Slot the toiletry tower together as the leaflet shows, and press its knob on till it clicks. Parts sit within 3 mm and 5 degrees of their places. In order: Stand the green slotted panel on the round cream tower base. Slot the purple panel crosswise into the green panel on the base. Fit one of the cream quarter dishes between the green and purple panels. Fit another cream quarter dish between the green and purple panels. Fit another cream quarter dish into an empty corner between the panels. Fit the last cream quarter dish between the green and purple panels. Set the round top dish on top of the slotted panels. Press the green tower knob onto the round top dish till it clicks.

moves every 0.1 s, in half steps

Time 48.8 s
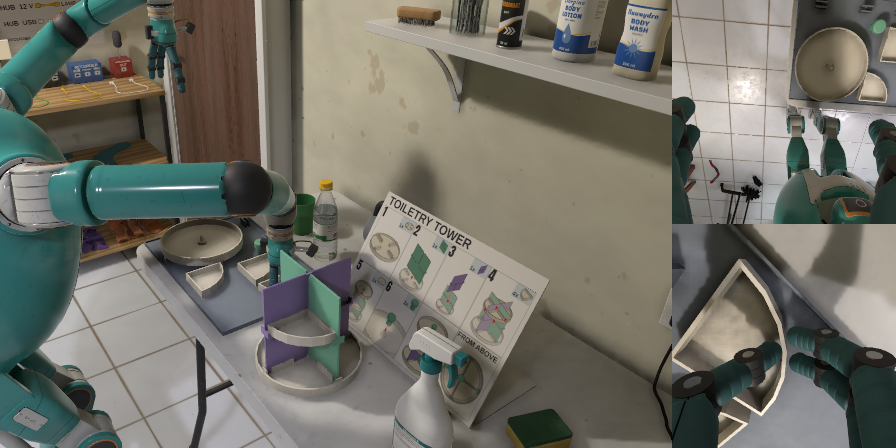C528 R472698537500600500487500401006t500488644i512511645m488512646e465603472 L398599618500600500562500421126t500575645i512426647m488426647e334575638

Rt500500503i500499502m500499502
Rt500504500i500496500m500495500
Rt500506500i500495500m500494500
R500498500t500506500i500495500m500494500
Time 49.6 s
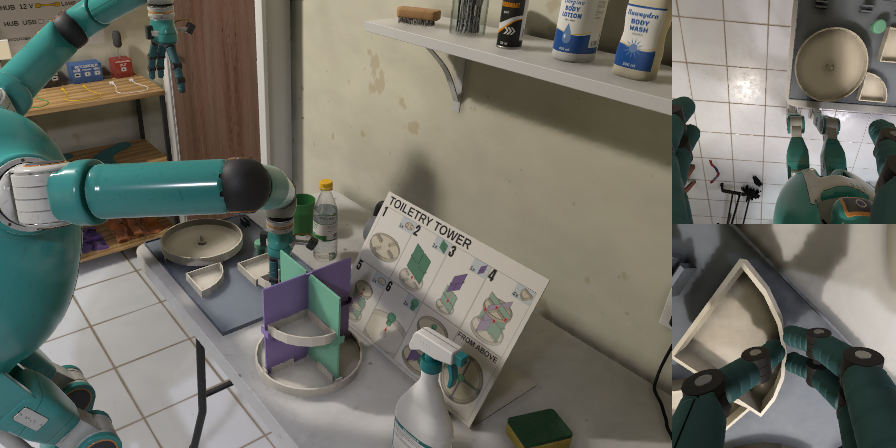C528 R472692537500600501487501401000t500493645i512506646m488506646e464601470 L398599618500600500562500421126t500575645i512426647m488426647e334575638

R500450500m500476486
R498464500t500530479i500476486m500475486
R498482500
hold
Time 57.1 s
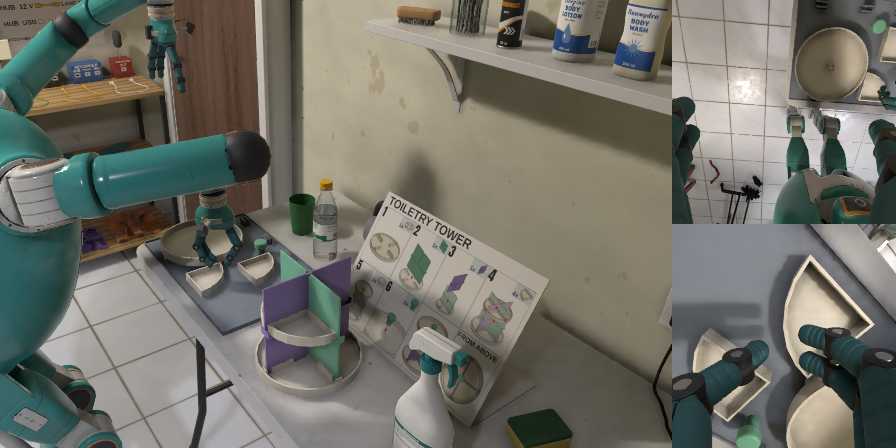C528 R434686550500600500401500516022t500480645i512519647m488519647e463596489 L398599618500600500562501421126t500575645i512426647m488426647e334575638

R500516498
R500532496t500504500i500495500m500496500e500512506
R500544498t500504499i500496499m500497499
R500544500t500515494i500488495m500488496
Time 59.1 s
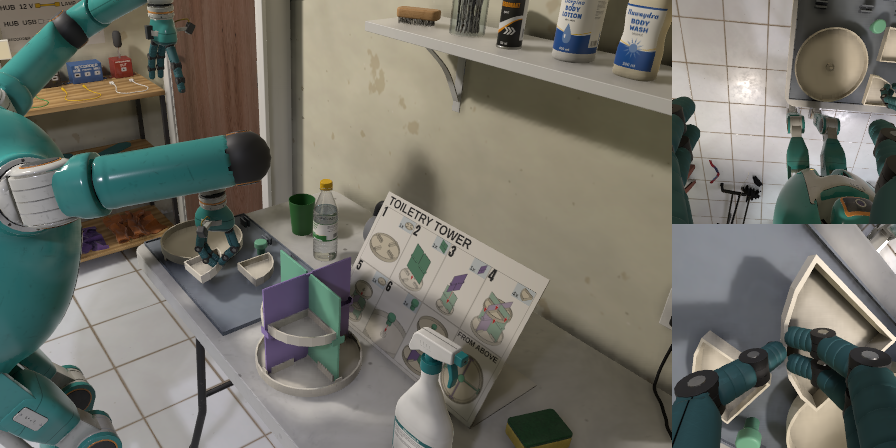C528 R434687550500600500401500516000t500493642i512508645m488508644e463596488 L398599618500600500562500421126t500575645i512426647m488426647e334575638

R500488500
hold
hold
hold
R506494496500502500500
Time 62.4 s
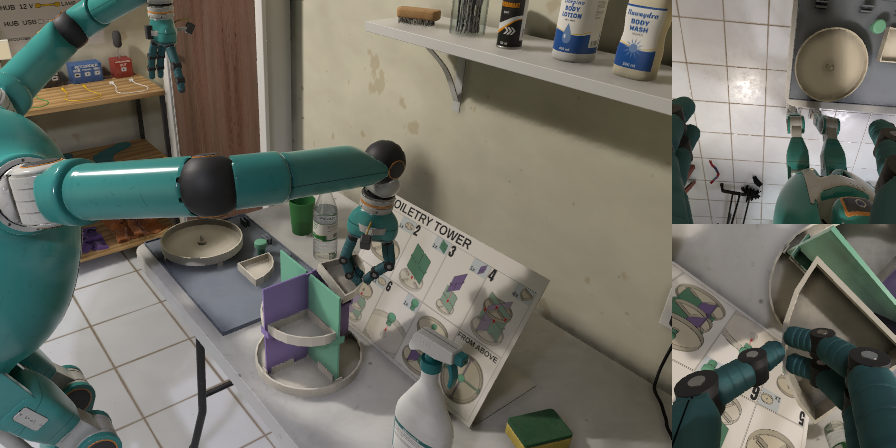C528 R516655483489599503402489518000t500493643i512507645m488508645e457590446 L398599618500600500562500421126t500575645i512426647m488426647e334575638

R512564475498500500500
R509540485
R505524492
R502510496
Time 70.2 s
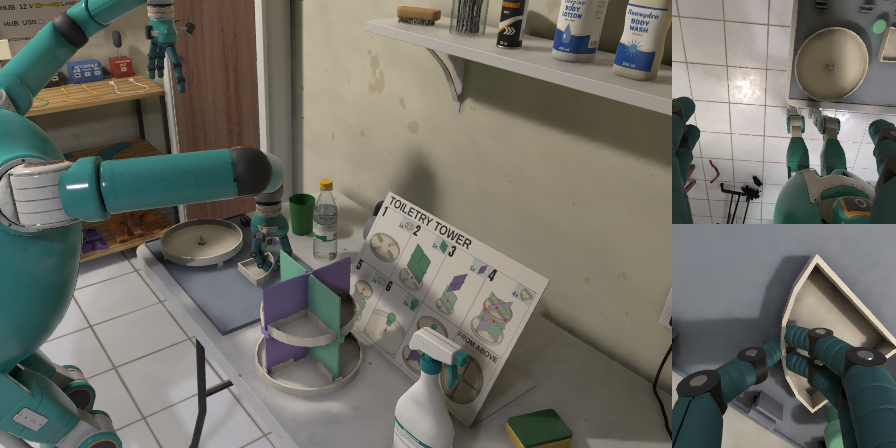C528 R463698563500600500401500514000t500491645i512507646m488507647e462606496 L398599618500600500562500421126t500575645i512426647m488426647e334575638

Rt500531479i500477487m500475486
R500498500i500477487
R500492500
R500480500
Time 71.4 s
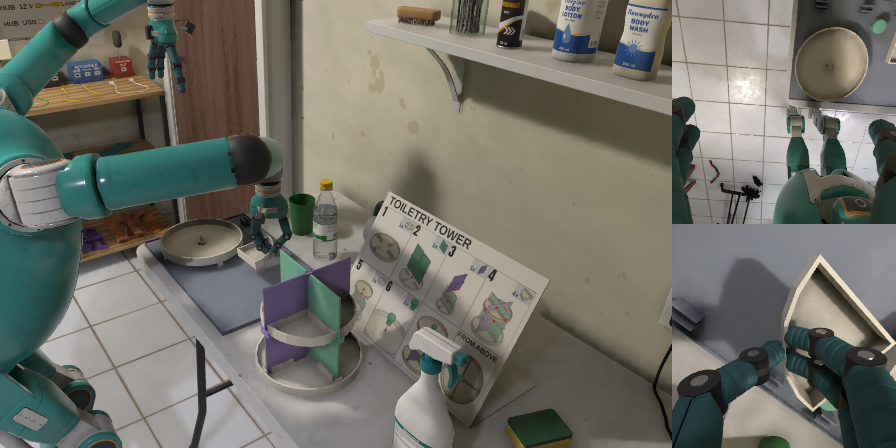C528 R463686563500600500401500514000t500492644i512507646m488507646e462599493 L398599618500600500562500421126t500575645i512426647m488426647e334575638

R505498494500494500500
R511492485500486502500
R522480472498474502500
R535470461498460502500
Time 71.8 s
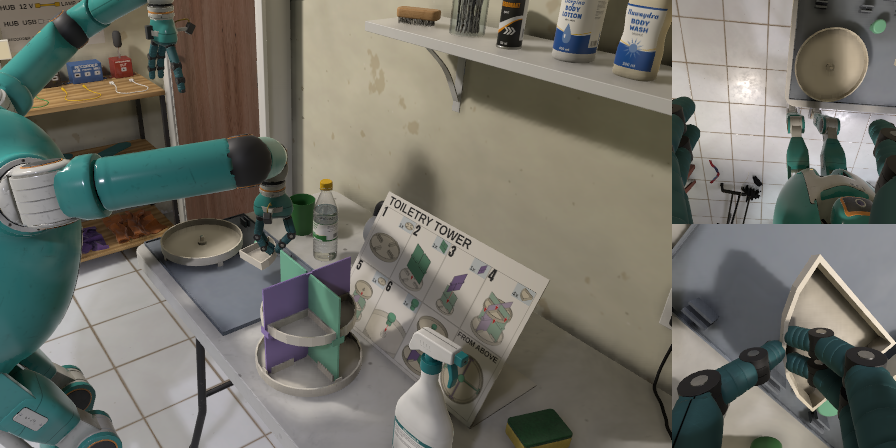C528 R466684560499600500400499504000t500492644i512507646m488507646e463598490 L398599618500600500562500421126t500575645i512426647m488426647e334575638

R544458450498448504500
R551450440498440504500e503478444
R557448437498438504500e499474444
R559450439496436504500
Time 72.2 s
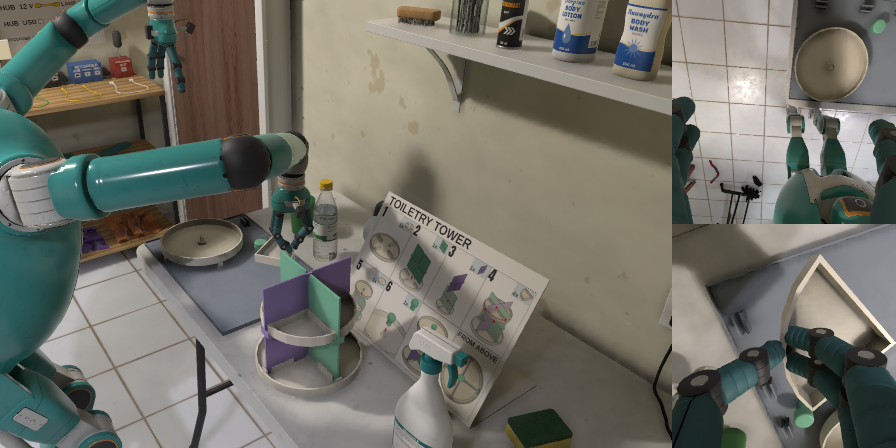C528 R478672546497600499410497457000t500492644i512507646m488507646e463594478 L398599618500600500562500421126t500575645i512426647m488426647e334575638

R559456441496434504500
R557464437496434504500
R553468431496434504500
R544472426496436502500
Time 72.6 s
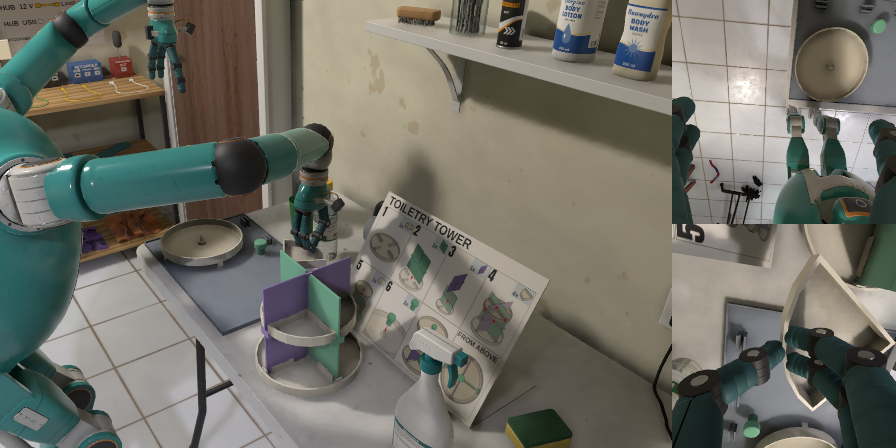C528 R490665533496600495440494420000t500492644i512507646m488507646e463592469 L398599618500600500562500421126t500575645i512426647m488426647e334575638

R534480423496438502500
R526484424496440502500
R517492434496450502500
R510498449496462500500t500529481i500476486m500475485
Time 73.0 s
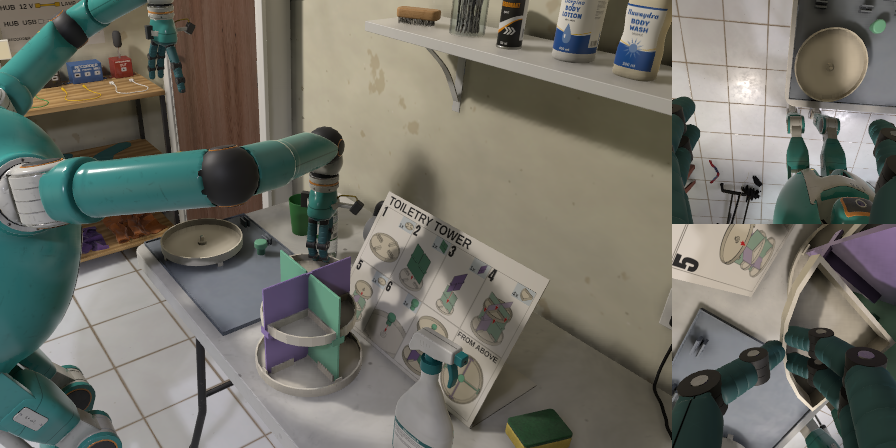C528 R495662519498600493473492404000t500492644i512507646m488507646e461591458 L398599618500600500562500421126t500575645i512426647m488426647e334575638

R503506468496474500500
R501510484498486500500
R500508494500494500500
R500502498500498500500
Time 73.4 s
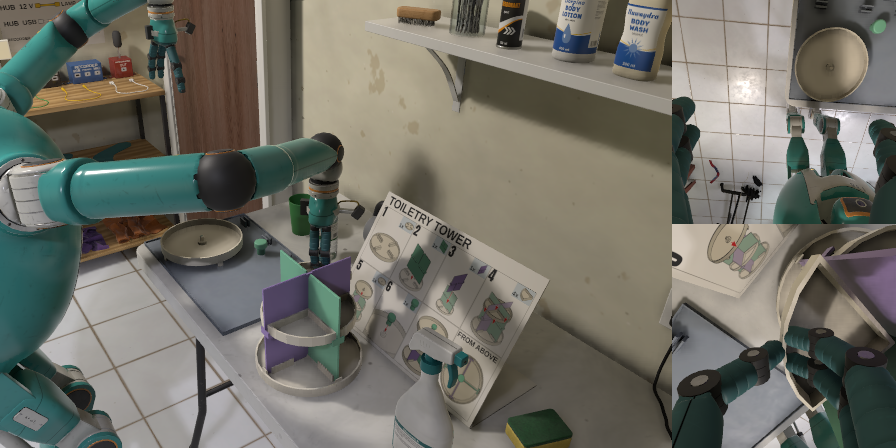C528 R496663514499600491486491401000t500492644i512507646m488507646e460591455 L398599618500600500562500421126t500575645i512426647m488426647e334575638

hold
hold
R496510496
R491518491498500500500
R491522485
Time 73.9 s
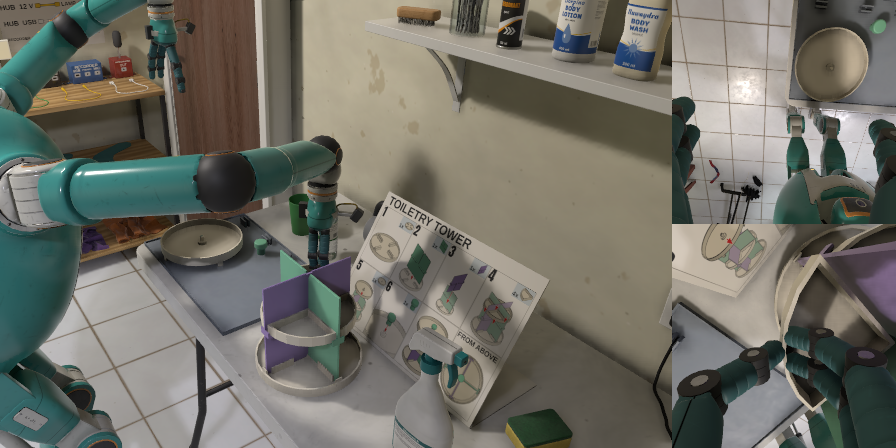C528 R495665513499600490486490401000t500492644i512507646m488507646e460592454 L398599618500600500562500421126t500575645i512426647m488426647e334575638

R491520487498500502500
R493516491
R496510494
R498508494
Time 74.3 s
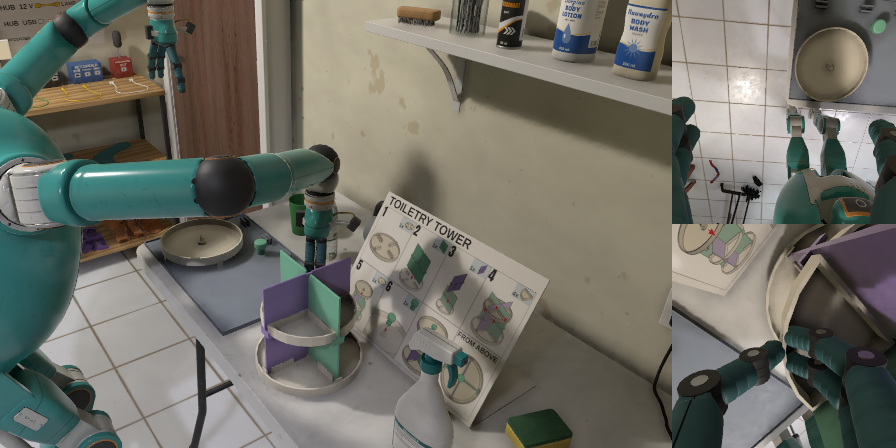C528 R493669511498599490486489402000t500492644i512507646m488507646e460593452 L398599618500600500562500421126t500575645i512426647m488426647e334575638

R498510494
R500512496
R500514498
R500512500500498500500
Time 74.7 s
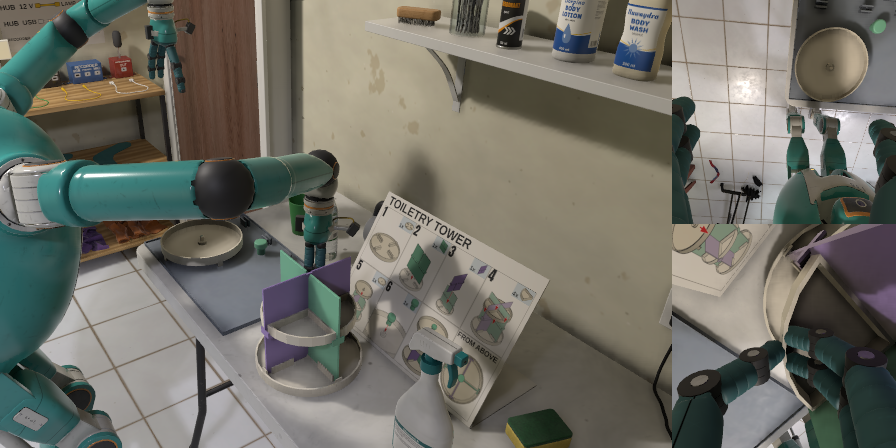C528 R493671510498599490486490402000t500492644i512507646m488507646e460594452 L398599618500600500562500421126t500575645i512426647m488426647e334575638

R500506500e500496502
R500502500e500494504
hold
hold
Rt500522487i500481490m500480489
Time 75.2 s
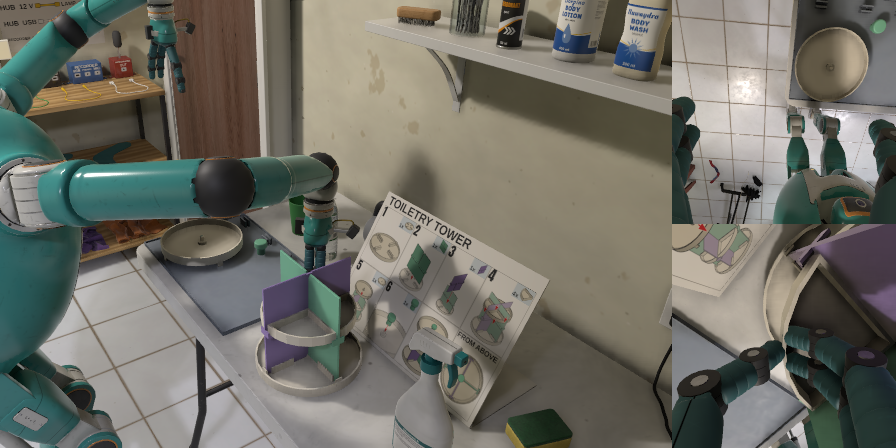C528 R493672510498599490487490401000t500492644i512507646m488507646e460593452 L398599618500600500562501421126t500575645i512426647m488426647e334575638

Rt500508496i500493497m500493497
Rt500499500i500501500m500501500
Rt500498500i500502500m500502500
Rt500497500i500503500m500503500
Rt500497500i500504500m500504500
Rt500495500i500505500m500505500
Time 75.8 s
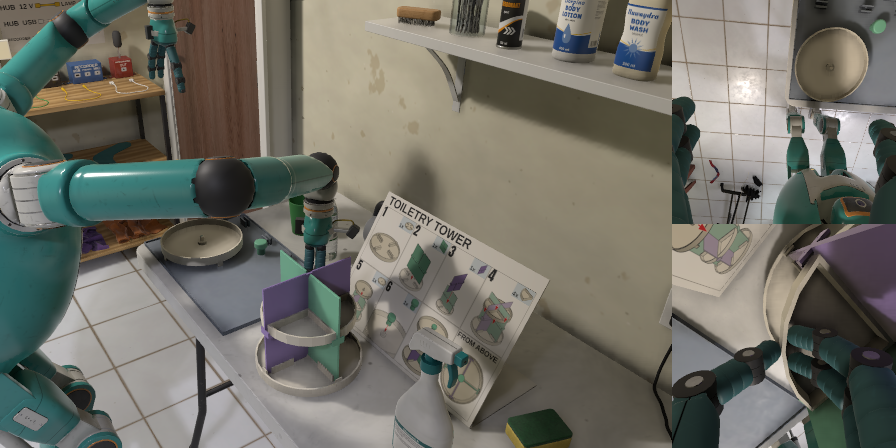C528 R493672510498599490487490401005t500488644i512511646m488511646e460593452 L398599618500600500562500421126t500575645i512426647m488426647e334575638

Rt500496501
hold
hold
R500498500t500495500i500504500m500505500
R500490500i500504500
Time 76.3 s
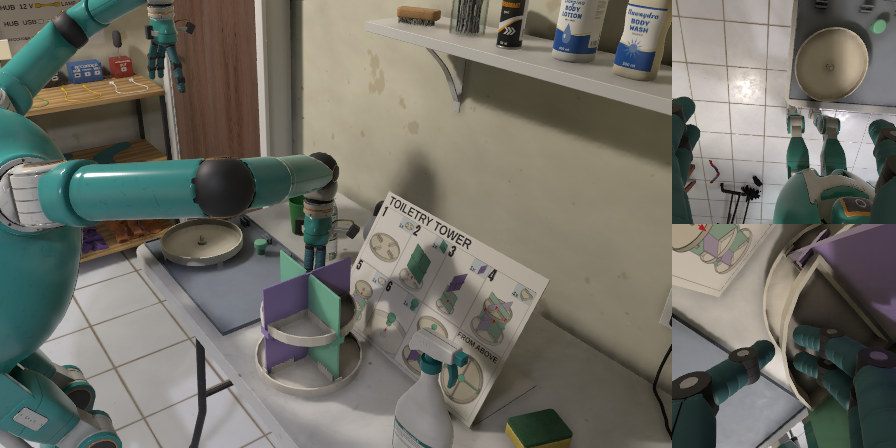C528 R493672510498599490487490401013t500484645i512515646m488514647e460593452 L398599618500600500562500421126t500575645i512426647m488426647e334575638

R498478502t500496500
R493466517504498500500
R485462535508494499500
R469476563510490499500
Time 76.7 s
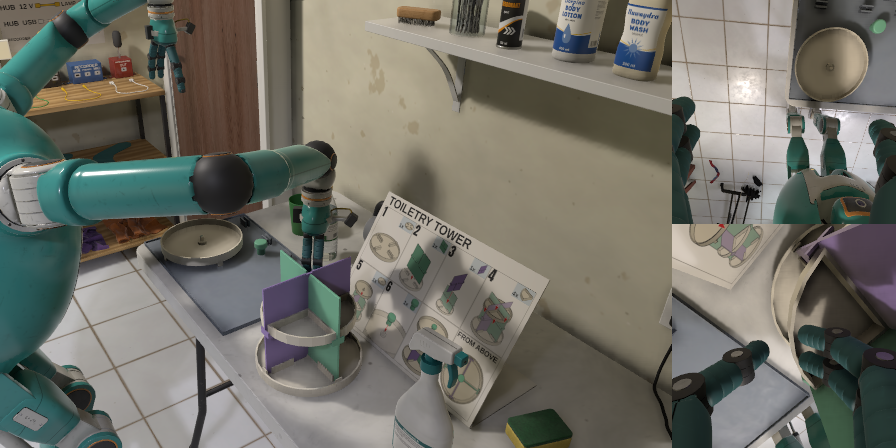C528 R492666513499600493489492401022t500480645i512519646m488519647e460591452 L398599618500600500562501421126t500575645i512426647m488426647e334575638

R455494584512488499500t500498500i500502500m500502500
R441508591514486499500
R433514584514486499500i500502500e509502535
R424520573514486499500e507502534
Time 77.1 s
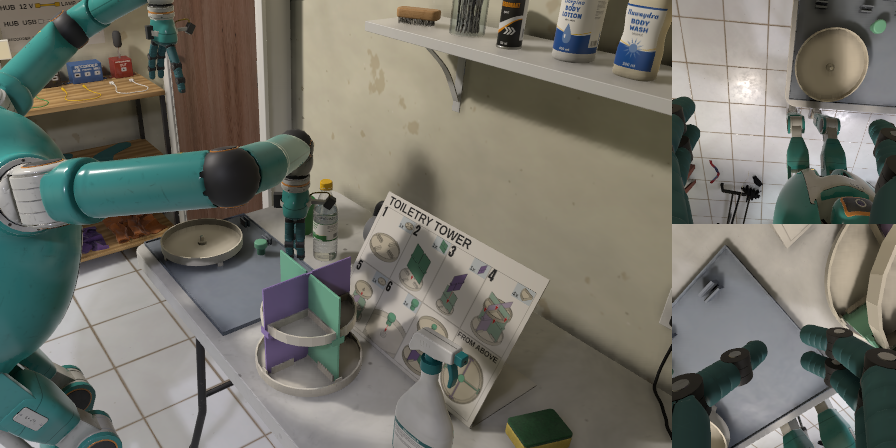C528 R481666530500600501497501400025t500478645i512520646m488520647e462592460 L398599618500600500562501421126t500575645i512426647m488426647e334575638

R417524563514486501500e506508526
R412526557514486501500e506510522
R408532550514488501500e506514524
R407530546514488501500e504510530
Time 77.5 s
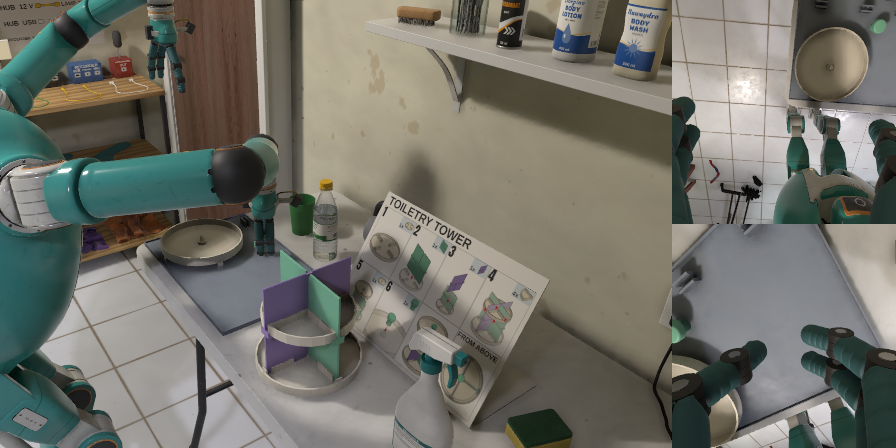C528 R460672544499599512508512401026t500478645i512521646m488521647e463594465 L398599618500600500562501421126t500575645i512426647m488426647e334575638

R407528544514486501500
R405530546512486503500
R406530548512488503500
R410526552514488503500
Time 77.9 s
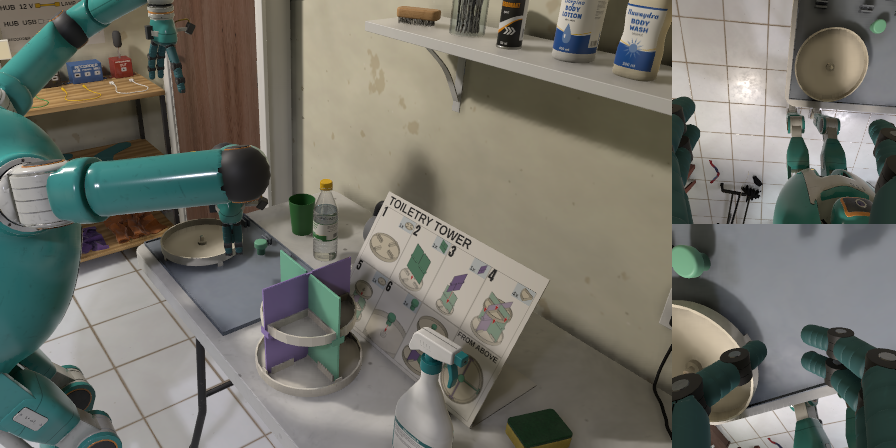C528 R440678554496598521517521404026t500478645i512521646m488521647e464597474 L398599618500600500562501421126t500575645i512426647m488426647e334575638

R416524549514486503500e501522556
R431520544512488503500
R445518537510490501500
R466514523508492501500
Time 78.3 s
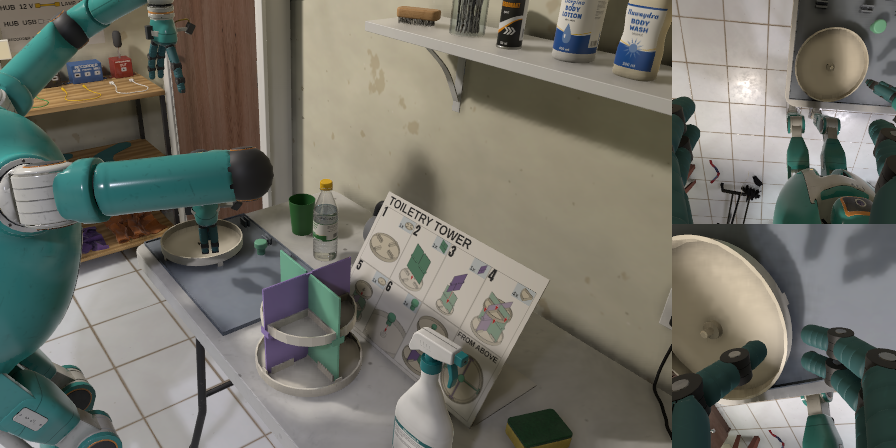C528 R426682563493596528524529407026t500478645i512521646m488521647e464602485 L398599618500600500562501421126t500575645i512426647m488426647e334575638

R481512512506494501500
R494508502
hold
hold
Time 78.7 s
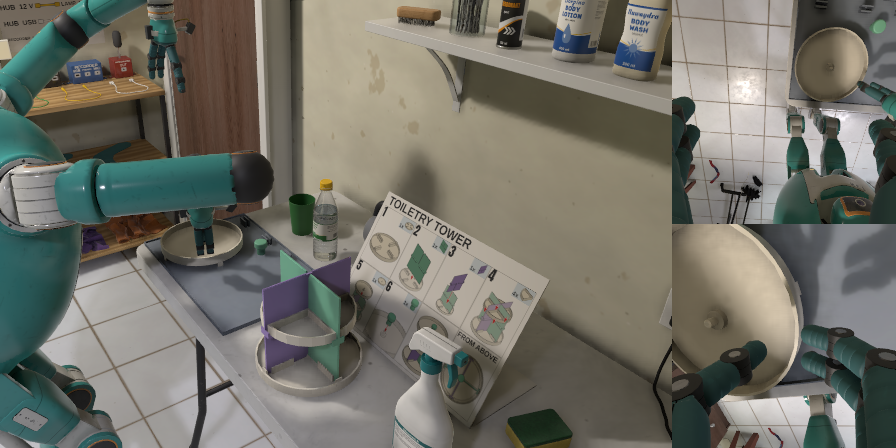C528 R422684565491595531527532409026t500478645i512521646m488521647e464604486 L398599618500600500562500421126t500575645i512426647m488426647e334575638

hold
R502516500502500502500
R502532500502500504500t500504500i500496500m500496500
R502544498t500505500i500495500m500495500
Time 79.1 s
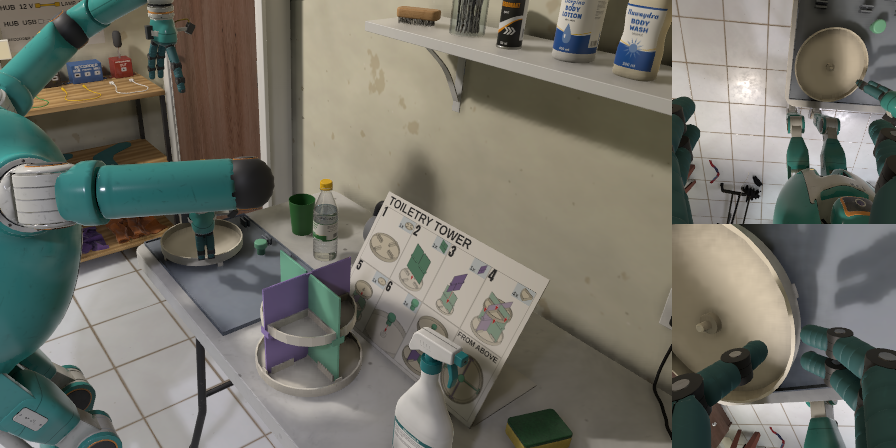C528 R422688565490594532526534410022t500480645i512519646m488519647e464607486 L398599618500600500562500421126t500575645i512426647m488426647e334575638

R502544500m500495500
R500536500t500502500i500499500m500499500
R500524500t500507497i500495498m500494498e498510504
Rt500502500i500498500m500498500
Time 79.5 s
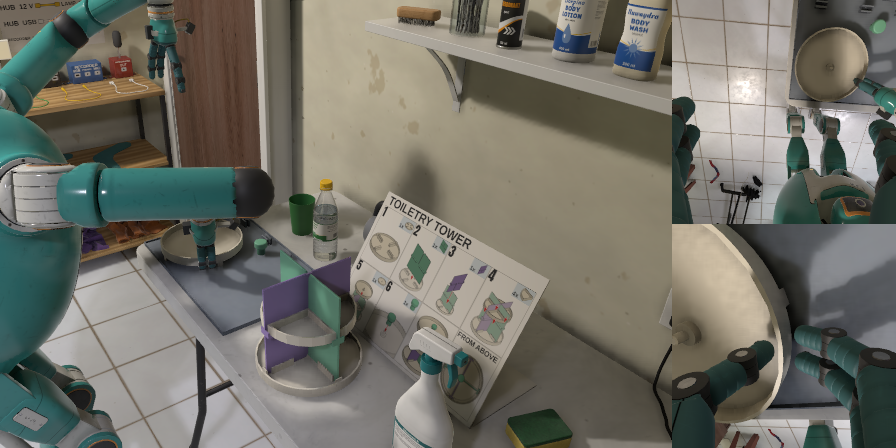C528 R422695565490594532526534410012t500486644i512515646m488514646e464612487 L398599618500600500562500421126t500575645i512426647m488426647e334575638

Rt500506498i500495498m500495498
Rt500511496i500491497m500491497
Rt500501500i500499500m500499500
Rt500508497i500494498m500493498
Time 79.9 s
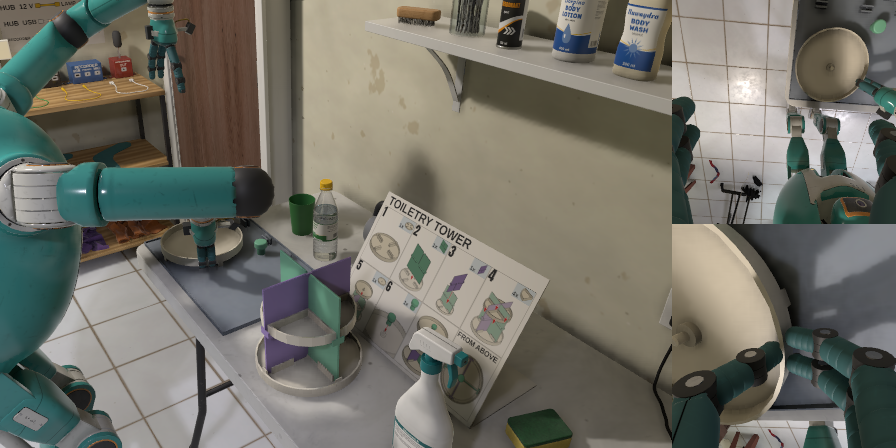C528 R422695565490594532526534410002t500491643i512510644m488509645e464611487 L398599618500600500562500421126t500575645i512426647m488426647e334575638

R500500500t500516491i500488495m500487494
Rt500518491i500486494m500485494
R500498500t500512494i500491497m500488496
R500490500t500515492i500489496m500486494
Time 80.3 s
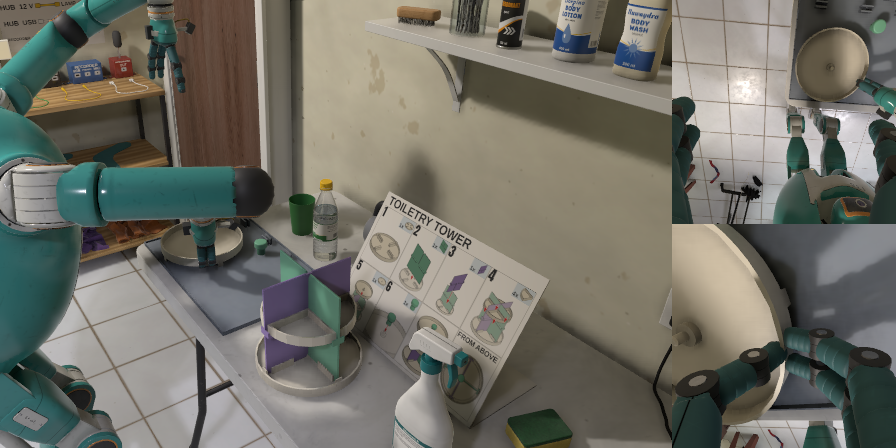C528 R422695565490594532526533409000t500494642i512506643m488508644e464611487 L398599618500600500562500421126t500575645i512426647m488426647e334575638

R500480500t500516491i500489495
R500460502t500518490i500487494m500484492
R500446500t500519489
R500448500502502502500t500522487i500484493m500481491
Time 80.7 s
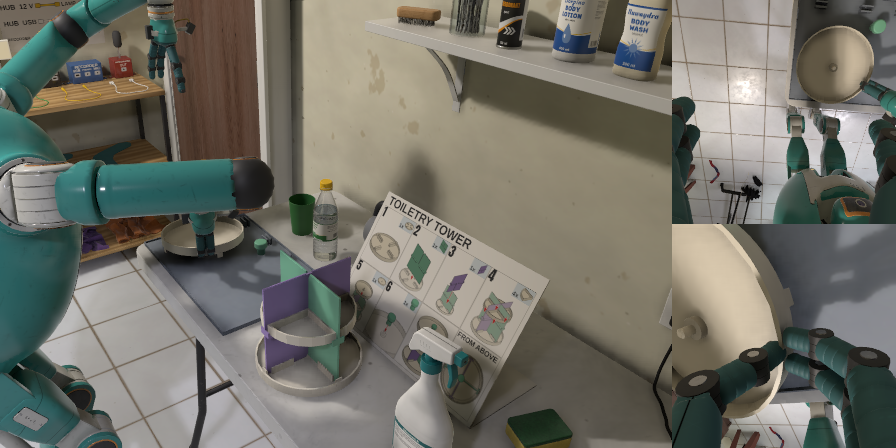C528 R422686565490594532526533410000t500493643i512506644m488507645e464607486 L398599618500600500562500421126t500575645i512426647m488426647e334575638

R500462500t500525484i500482491m500479489
R500480500t500525483i500481490m500478488
Rt500526483i500480490m500478488
hold
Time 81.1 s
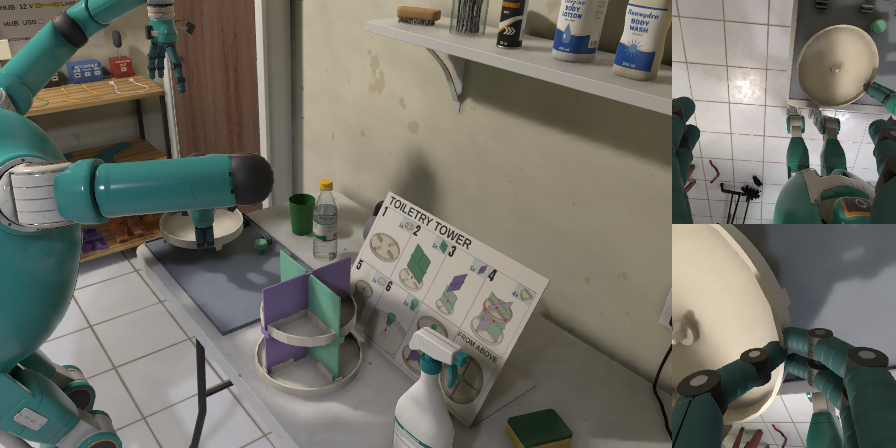C528 R422683565489594532525534409000t500494643i512506644m488507645e464604485 L398599618500600500562500421126t500575645i512426647m488426647e334575638

R500498500
hold
R504492496502506500500
R511484489502514500500
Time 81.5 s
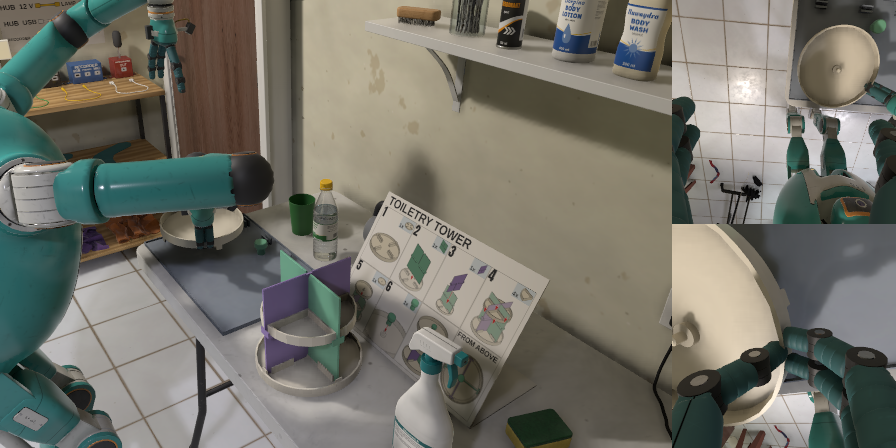C528 R423682565490594533523534409000t500494643i512506644m488507645e464604484 L398599618500600500562500421126t500575645i512426647m488426647e334575638

R520470480502528500500e500474474
R528458474502542500500
R535450467502554500500
R541448462500562500500
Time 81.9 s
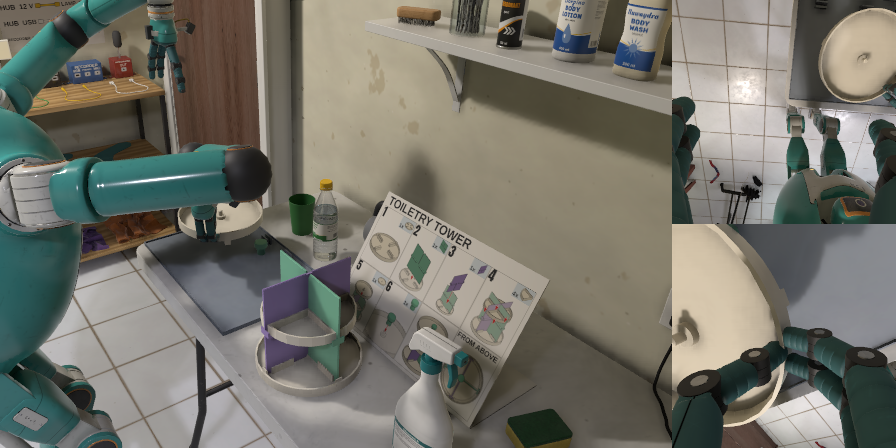C528 R430673558502594534491534406000t500494643i512505644m488507645e464598477 L398599618500600500562500421126t500575645i512426647m488426647e334575638

R541448462500566500500
R539452465502566500500e492468473
R539452465502566500500
R539452465500566500500
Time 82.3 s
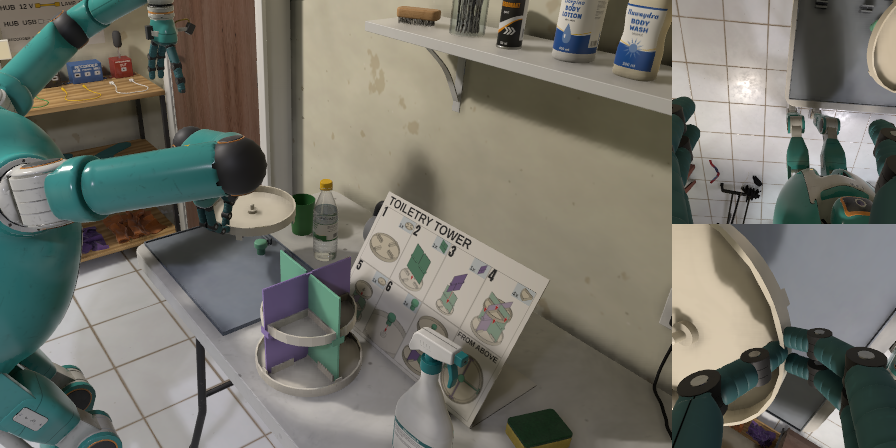C528 R439663550517594528448533421000t500494643i512506644m488506645e463592470 L398599618500600500562500421126t500575645i512426647m488426647e334575638

R539454465500566500500
R539454467500568498500
R541454466500568498500e493474493
R542452468500566500500e489472493
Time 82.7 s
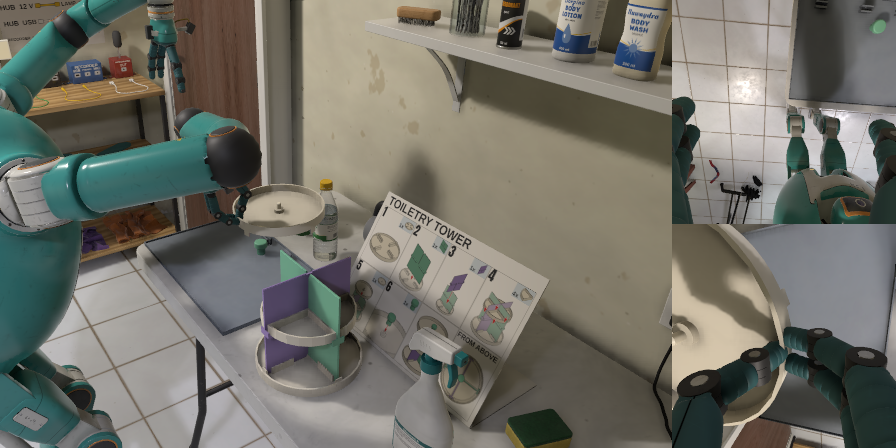C528 R448653543528595516417532455000t500494643i512506644m488506645e461587466 L398599618500600500562500421126t500575645i512426647m488426647e334575638

R541454466500566500500e489474493
R541456464500566500500e491480493
R543458464500566500500e493486491
R545456466500566500500e492482495
